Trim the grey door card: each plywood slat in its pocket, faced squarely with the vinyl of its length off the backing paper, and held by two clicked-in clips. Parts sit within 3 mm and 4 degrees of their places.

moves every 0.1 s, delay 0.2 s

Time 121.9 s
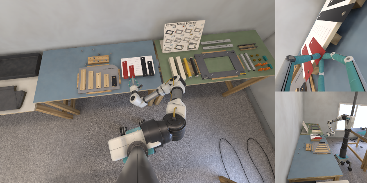C569 R490768394490538592504593462002t500490700i506503700m495503700e573697344

Rt500523490i475486486m525486486
Ri476486487
R500499498
Rt500520492
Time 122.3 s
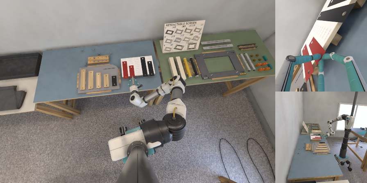C569 R490768394490537592504593463000t500494698i504502699m497502699e573697344

R500499498
R500498498
hold
hold
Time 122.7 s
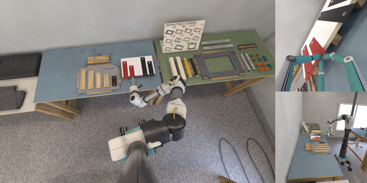C569 R490768394490538592504593463000t500494698i504503699m497502699e574697344

R499498498
hold
hold
R499493501498500500500
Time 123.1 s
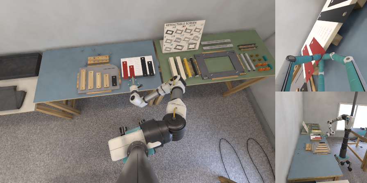C569 R490767394490538592504593463000t500494698i504503699m497502699e574697344

R499484508493500499500
R498475514488500498500
R497470519485500498500
R497467522485500498500m523486488
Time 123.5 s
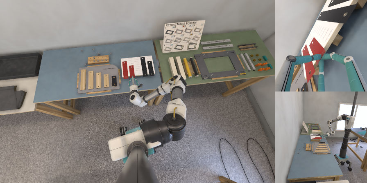C569 R489765395490542590505591458000t500495698i504503698m497503698e576693345

R497469522484500498500
R497466522484500498500e512461510
R496461526483500498500e508457511
R495458531483500498500e505455511
